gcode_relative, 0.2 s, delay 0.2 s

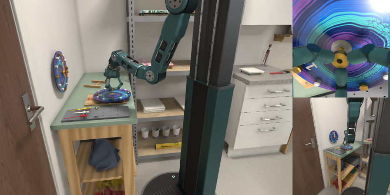R 275 -424 924, 5 -5 -100, -25 97 -6, 21, tips 0 -20 136, 16 9 136, -16 9 136. Base. Camera 582 684 1330, -41 -83 -38, -89 45 0

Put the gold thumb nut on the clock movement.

G91 G1 X0.0 Y0.0 Z-7.2 A0.0 B0.0 C0.0 S6.0
